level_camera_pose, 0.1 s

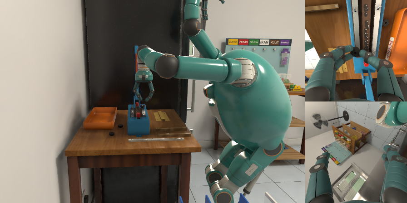R 363 -243 1475, 52 71 47, -72 66 -21, 126, tips 0 -75 146, 12 74 147, -12 74 147. L -43 244 1185, 0 100 0, -100 0 3, 14, tips 0 16 145, 12 -15 146, -12 -15 146. Base. Camera 381, 0 21 98, 100 -1 0
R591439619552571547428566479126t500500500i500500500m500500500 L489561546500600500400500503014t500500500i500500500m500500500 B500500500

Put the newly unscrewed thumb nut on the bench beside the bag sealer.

L495561544501600499415501553000t500488495i500508497m500509497
